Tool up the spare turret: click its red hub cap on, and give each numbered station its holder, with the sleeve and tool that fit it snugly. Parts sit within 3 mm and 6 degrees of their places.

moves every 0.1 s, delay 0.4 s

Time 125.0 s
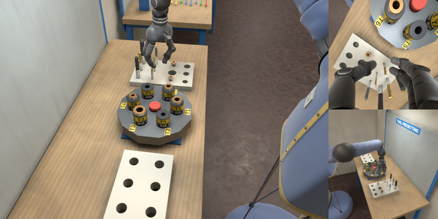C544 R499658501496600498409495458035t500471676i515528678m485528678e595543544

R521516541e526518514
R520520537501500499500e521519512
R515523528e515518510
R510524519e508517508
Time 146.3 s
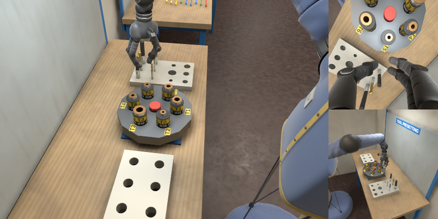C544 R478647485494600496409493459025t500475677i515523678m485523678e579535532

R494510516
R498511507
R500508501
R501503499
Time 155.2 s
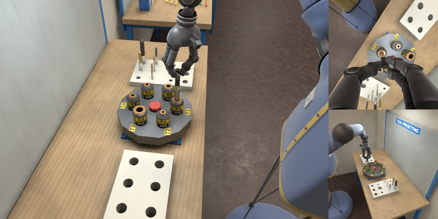C544 R514631438492600496409491459003t500488676i515514678m485512678e585520525

hold
hold
R501502499499500501500
R501506499e502506507
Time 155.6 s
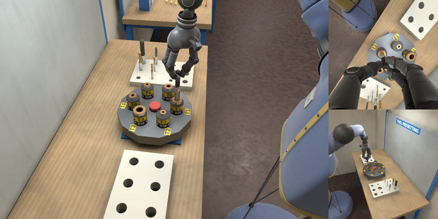C544 R514632438492600496409491459003t500488676i515514678m485512678e584521525

R502511500499500501500e500508507
R501513500e499510507
R501515499499500501500e497512507
R501514499e496511506
R502511499e497508504
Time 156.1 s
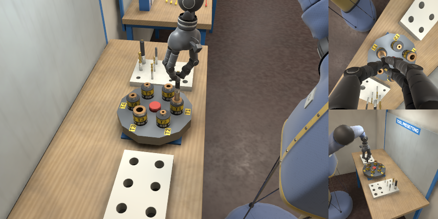C544 R514635438491600495409490459003t500488676i515514678m485512678e584522526

R501508499
R501504498
R501502498
Rt500504498i500496498m500497498
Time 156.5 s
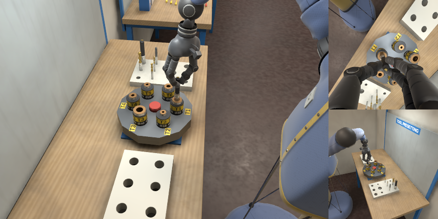C544 R515642438491599494409489459003t500488676i515514678m485512678e582526528

Rt500497500i500501500m500503500
Rt500492500i500505500m500507500
Rt500491500i500505500m500508500
Rt500493501i500505500m500507501
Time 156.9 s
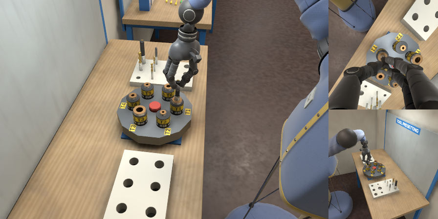C544 R515644438491599494409489459003t500488676i515514678m485512678e581527528

R500499499t500498501i500502500
Rm500501500
Rm500499500
hold
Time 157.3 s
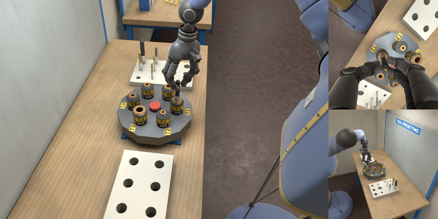C544 R515644438490599494409489459018t500479676i515519678m485519678e581527528

hold
R501489498t500496500i500503500m500503500
R501480499m500504500
R499476503t500495500i500505500m500505500
R497479509i500503500
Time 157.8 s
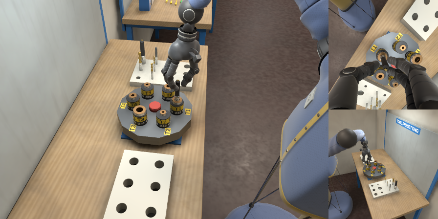C544 R515644438490599494409489459018t500479677i515520678m485520678e581527528

R492485521e516499507
R487490532501500499500
R484495541
R481497546
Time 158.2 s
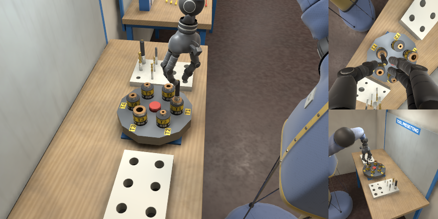C544 R514636440490599494409489459028t500474677i515524678m485524678e586524529

R480500548501500500500e513511513
R480501549502500499500e510508510
R481502548e507509509
R480503548e505509508
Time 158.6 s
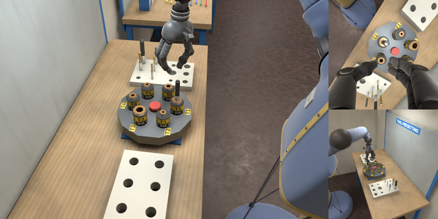C544 R507633456491599494409490459029t500473677i515525678m485525678e592527534

R481504549502500500500
R480505549502500500500
R480505548502500499500
R480505548e496506502
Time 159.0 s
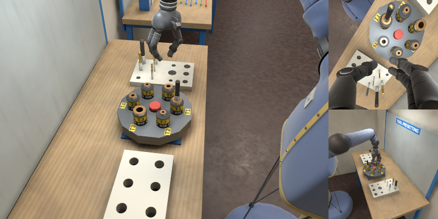C544 R499634477493600495409491459029t500473677i515525678m485525678e596530538

R480505548e495505501
R481506548502500500500
R481507548
R480509547502500500500
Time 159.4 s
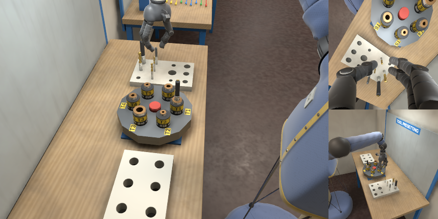C544 R490637499495600495409493459029t500473677i515525678m485525678e596533540

R481510545e485507497
R482511542502500500500
R485512536
R489514528
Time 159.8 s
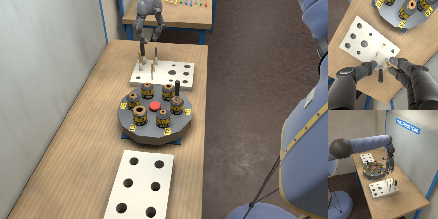C544 R482641520495600496409494459029t500473677i515525678m485525678e593537540

R494514516
R497512506
R499507500
hold
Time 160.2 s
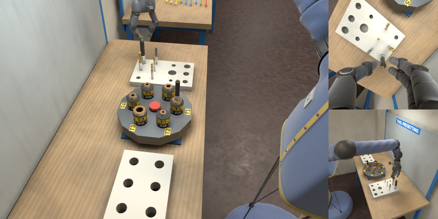C544 R476647536496600497409495459029t500473677i515525678m485525678e588540540

R500499498501500500500
R500499499
hold
hold
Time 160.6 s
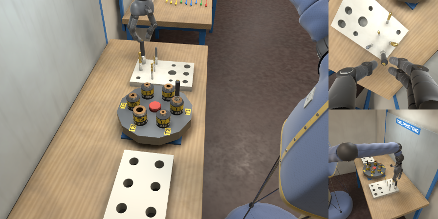C544 R475651538496600497409495459029t500473677i515525678m485525678e587542540

R501501498
R501505498
R501509498
R500511499
